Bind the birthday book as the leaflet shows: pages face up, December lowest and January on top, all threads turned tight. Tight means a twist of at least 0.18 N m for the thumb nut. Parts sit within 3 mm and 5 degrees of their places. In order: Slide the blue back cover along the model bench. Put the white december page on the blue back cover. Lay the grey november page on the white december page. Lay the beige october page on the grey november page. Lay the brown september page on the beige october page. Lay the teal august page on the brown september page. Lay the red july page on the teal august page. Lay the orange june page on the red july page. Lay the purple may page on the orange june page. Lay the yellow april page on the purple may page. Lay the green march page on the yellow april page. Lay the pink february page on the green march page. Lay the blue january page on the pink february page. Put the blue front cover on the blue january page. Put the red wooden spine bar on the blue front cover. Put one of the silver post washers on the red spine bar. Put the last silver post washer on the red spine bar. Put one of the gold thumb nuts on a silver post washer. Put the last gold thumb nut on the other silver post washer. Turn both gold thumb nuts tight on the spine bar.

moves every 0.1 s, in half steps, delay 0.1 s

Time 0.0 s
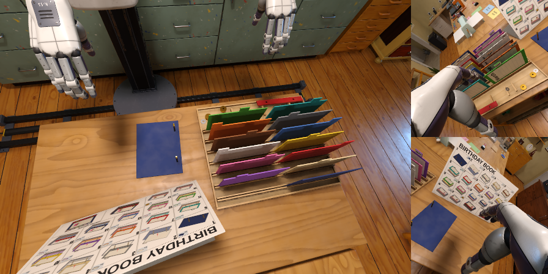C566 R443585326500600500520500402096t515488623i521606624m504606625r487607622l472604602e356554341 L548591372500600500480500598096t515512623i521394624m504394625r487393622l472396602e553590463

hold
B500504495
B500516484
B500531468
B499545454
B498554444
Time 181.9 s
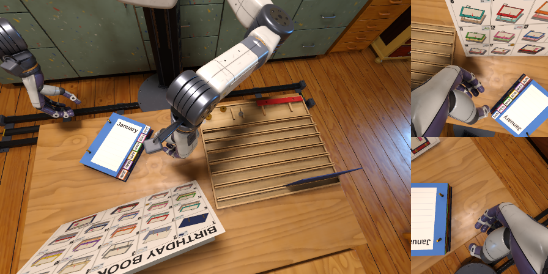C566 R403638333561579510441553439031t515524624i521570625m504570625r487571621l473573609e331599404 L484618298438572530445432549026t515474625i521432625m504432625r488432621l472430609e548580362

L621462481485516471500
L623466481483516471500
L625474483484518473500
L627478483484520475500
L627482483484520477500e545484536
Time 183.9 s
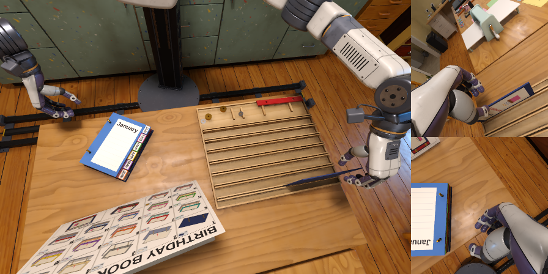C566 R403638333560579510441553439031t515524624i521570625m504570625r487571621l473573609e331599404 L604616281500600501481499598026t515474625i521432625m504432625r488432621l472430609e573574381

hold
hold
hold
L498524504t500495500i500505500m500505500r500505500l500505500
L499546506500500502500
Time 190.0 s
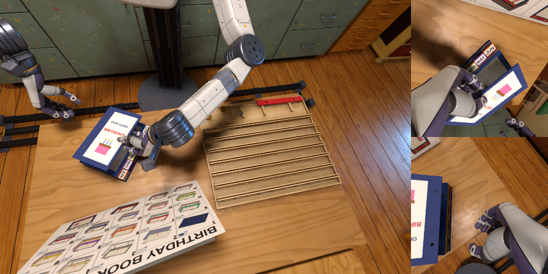C566 R403638333560579510441553439031t515524624i521570625m504570625r487571621l473573609e331598404 L447637306407518531489403523000t518456622i523443624m505445622r488443621l473441609e538605365

L502506498
L502500500
hold
hold
L500506500500500502500
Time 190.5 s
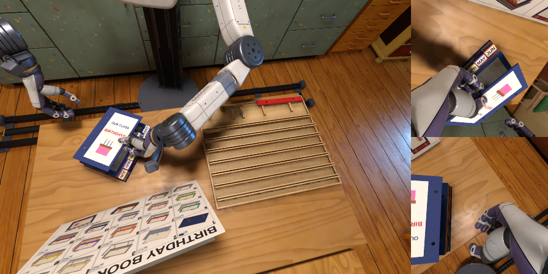C566 R403638333560579510441553439031t515524624i521570625m504570625r487571621l473573609e331598404 L447638306406517530490403522000t518456622i523443624m505445622r488443621l473441609e538606366

L498510500502500502500
L498518500506498501500
L498522500506498499500
L498520500504498496500
L498510500499500494500
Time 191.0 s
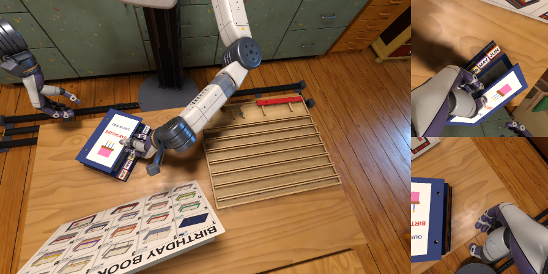C566 R403638333560579510441553439031t515524624i521570625m504570625r487571621l473573609e331598404 L447642306406515530490402519000t518456622i523443624m505445622r488443621l473441609e536608366

hold
L500500500498500498500
hold
hold
hold
L500500500499500494500
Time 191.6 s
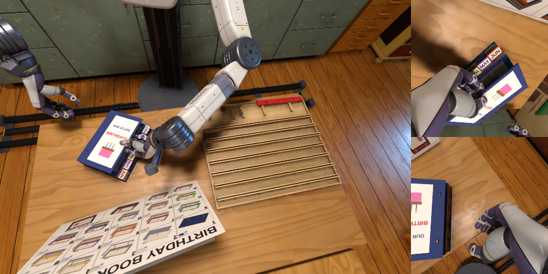C566 R403638333560579510441553439031t515524624i521570625m504570625r487571621l473573609e331598404 L447643306406518529487403520000t518456622i523443624m505445622r488443621l473441609e536608366

L498502500499500490500
L498502500497500488500
L498504500497500488500
hold
hold
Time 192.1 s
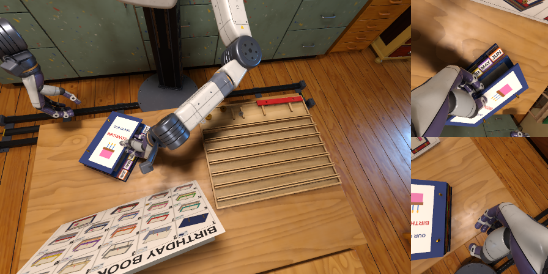C566 R403638333560579510441553439031t515524624i521570625m504570625r487571621l473573609e331598404 L447644306408527529479405521000t518456622i523443624m505445622r488443621l473441609e536606365

hold
Lt501488495i499506498m500505498
L500498500t500499500i500501500m500501500
Lt500502500i500498500m500498500r500498500l500498500
L502496500t500504500i500496500m500496500r500495500l500495500
L508496497t499512500i500490500m500490500r500490500l500490500
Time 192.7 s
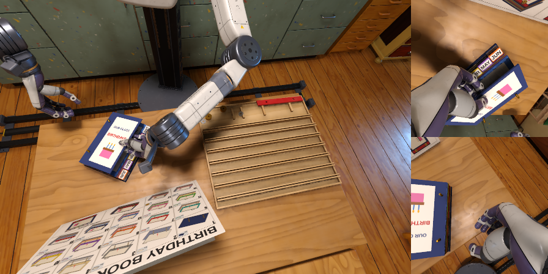C566 R403638333560579510441553439031t515524624i521570625m504570625r487571621l473573609e331598404 L446644306408527529479405521001t518459623i523442624m505444622r488442621l473440609e535605365

L516494495t498514501i499489501m500489502
L529492489t498511501l500494500
L543488484500502498500t498506501i499496501m499495502r500498500l500498500
L550470479497506488500i499499501
L548452478492512479500t499501501i499501501
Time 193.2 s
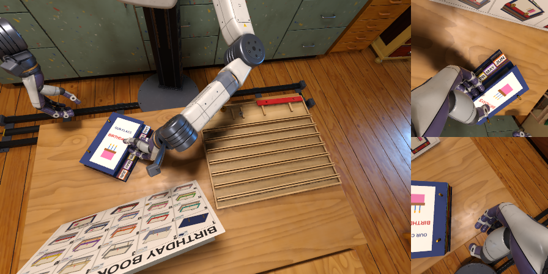C566 R403638333561579510441553439031t515524624i521570625m504570625r487571621l473573609e331598404 L453642303409528530478405522027t516473624i522430625m504432625r488432621l473430609e538604365

L533434483489518467500i499503500m500501500
L517428488486522457500e477418466
L509422491486524451500
L509424493486524453500
L508432495486522457500
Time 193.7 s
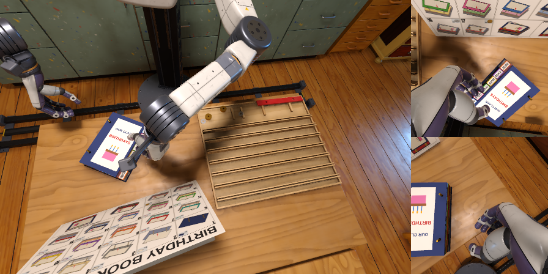C566 R403638333560579510441553439031t515524624i521570625m504570625r487571621l473573609e331598404 L461626300430559539453420537026t515474625i521432625m504432625r488432621l473430609e535587358

L506444495489518465500
L504462496492512477500
L502478498495508486500
L500492500497504492500
L498496500
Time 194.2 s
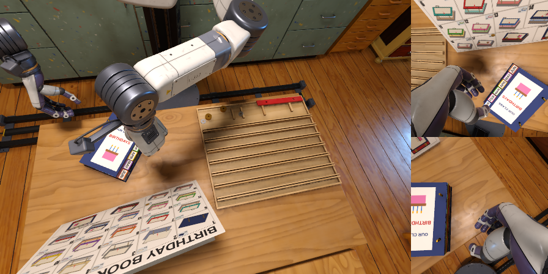C566 R403638333560579510441553439031t515524624i521570625m504570625r487571621l473573609e331598404 L463615299450576541441435549026t515474625i521432625m504432625r488432621l473430609e527575354

hold
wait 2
Lt500502500i500498500m500501500
Lt499509501i499489502m500508496r500505498l500501500
Lt499523502i497475502m501521478r501521485l503513495
Lt500532500i495468499m502522462r502526467l506528480
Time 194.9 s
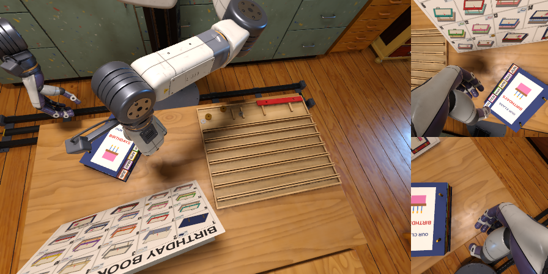C566 R403638333560579510441553439031t515524624i521570625m504570625r487571621l473573609e331598404 L463615299451577541441436549033t515479625i520425627m504438622r488435620l473431609e527574354

Lt501529497i496475496m501512460r502520457l506528462
Li498486496m500503476r502508465l502517461
Lt500507498i498495498m501500488r501501479l501503473
Lm500501495l501500490
Lr500499496l501499495
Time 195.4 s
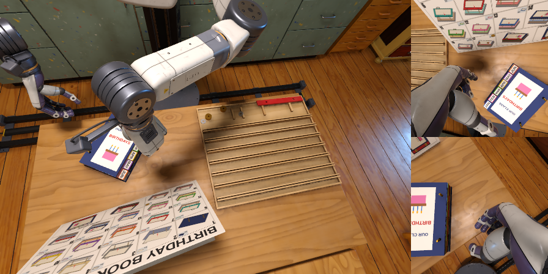C566 R403638333560579510441553439031t515524624i521570625m504570625r487571621l473573609e331598404 L463615299451577541441436549071t515512623i515395624m506456577r490460569l479462563e527574354

L502500500t500496501i500508502l500499497
L506494503t500489501i500518497l500499498
L515486507t500488501
L538482519500504498500t500489499i500513489
L563484531498506496500t500490493i501512485
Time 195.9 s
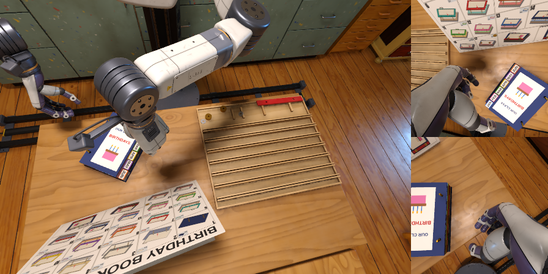C566 R403638333561579510441553439031t515524624i521570625m504570625r487571621l473573609e331598404 L465613300451577541441436549051t515501624i515413621m506456575r490460567l479461560e528574355

L588488542493510493500t500488486i502511488e593494530
L605492551491514491500t500489484i501509494e606490541
L613494554489516489500t501488489i500502499
L613498556489518489500t499498499i500502499r500500499
L611500556487518487500t500495500i501507498m500500498r500500498l500500498
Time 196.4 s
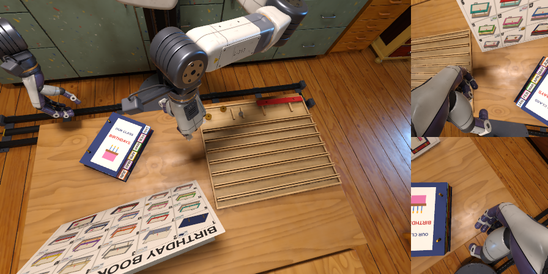C566 R403638333561579510441553439031t515524624i521570625m504570625r487571621l473573609e331599404 L490611312461583540442445560026t516482608i516427608m506456575r490460567l479461560e551573363

L614504558487518487500t500499498i500502500m500500499r499500500l500501500
L614504558487518489500t501499497l500500501
L614506558487520489500t501499498r500500501l500500501
L613508556487520489500t500497499i500503499r500500499
L613512556487518489500t500491498i501508497m501500497r500500497l501500497e579490615
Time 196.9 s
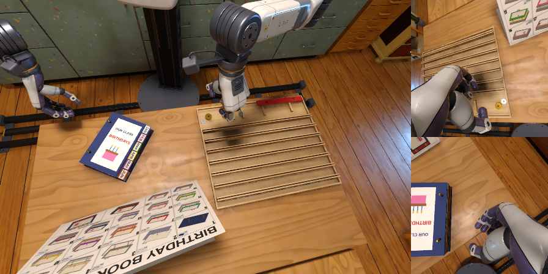C566 R403638333561579510441553439031t515524624i521570625m504570625r487571621l473573609e331599404 L520613327477591534449459575023t517480606i517429607m506456574r490460566l478461560e576573384

L613514556485518491500t500498500i500499500m500500501r500501500l501500500
L614516558483518491500r500500501
L612522558485518491500m500500502l500500501
L612524558485518491500
L609528557483518493500
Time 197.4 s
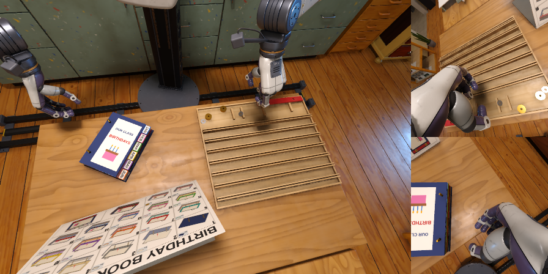C566 R403638334561579510441553439031t515524624i521570625m504570625r487571621l473573609e331599404 L549617342489596524459474587020t516477606i517429607m506457574r490460566l479461559e592571417

L611532556483518493500
L609540557484518495500
L607548555482518496500e487478622
L601558551482518496500e483486604
L593568548482516496500
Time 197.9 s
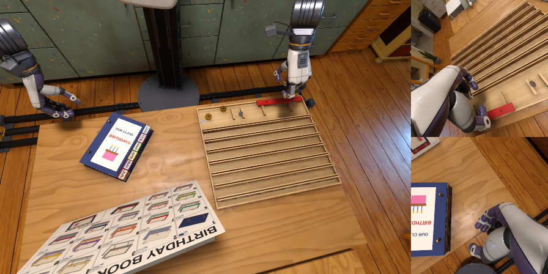C566 R403638334561579510441553439031t515524624i521570625m504570625r487571621l473573609e331599404 L577627356497599510473489596020t516478606i517429607m506457574r490460566l479461559e593564451

L572576538486514497500
L549574528490510497500
L525558512494506499500
L510540505
L502520500498502500500
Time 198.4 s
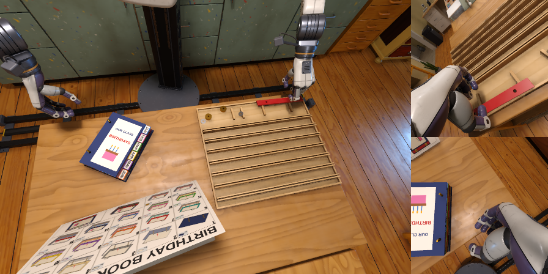C566 R403638333561579510441553439031t515524624i521570625m504570625r487571621l473573609e331598404 L591644363500600501483499598020t516478606i517429607m506457574r490460566l479461559e590562462

hold
hold
hold
L498508500500498500500
L496520502
L498538502
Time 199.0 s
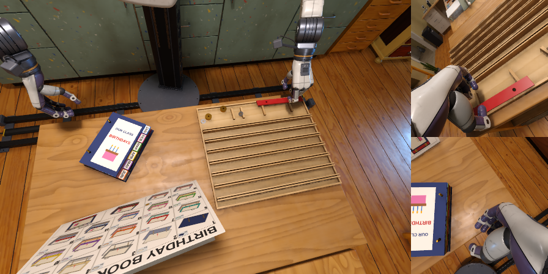C566 R403638333561579510441553439031t515524624i521570625m504570625r487571621l473573609e331598404 L591646363500600500483499598020t516478606i517429607m506457574r490460566l479461559e591562461

L500550500
L500550500
L500540500
L500528500
L502518500
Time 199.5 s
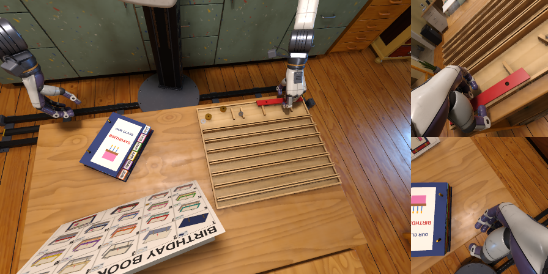C566 R403638333560579510441553439031t515524624i521570625m504570625r487571621l473573609e331598404 L591657363500600501482499598020t516478606i517429607m506457574r490460566l479461559e592565457

hold
hold
hold
Lt501495500i501504500
hold
Li500504500
